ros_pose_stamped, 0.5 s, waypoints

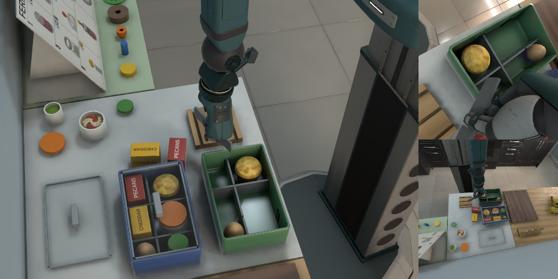R 429 7 116, 13 -59 -80, 6 81 -59, 0, tips 37 48 121, 21 46 121, 6 38 69. Camera 725 746 1076, -24 -57 -78, -93 38 0
pose: {position: {x: 0.4286, y: 0.0070, z: 0.1157}, orientation: {x: 0.009, y: 0.948, z: -0.310, w: 0.073}}
gripper: {position: 0.0000}
thumb: {thumb_x: 0.0367, thumb_y: 0.0480, thumb_z: 0.1210}
index: {index_x: 0.0211, index_y: 0.0461, index_z: 0.1208}
middle: {middle_x: 0.0056, middle_y: 0.0375, middle_z: 0.0688}

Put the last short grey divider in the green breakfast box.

pose: {position: {x: 0.4282, y: 0.0900, z: 0.1148}, orientation: {x: -0.169, y: 0.932, z: -0.304, w: 0.102}}
thumb: {thumb_x: 0.0293, thumb_y: 0.0508, thumb_z: 0.1208}
index: {index_x: 0.0213, index_y: 0.0463, index_z: 0.1210}
middle: {middle_x: 0.0056, middle_y: 0.0381, middle_z: 0.0681}
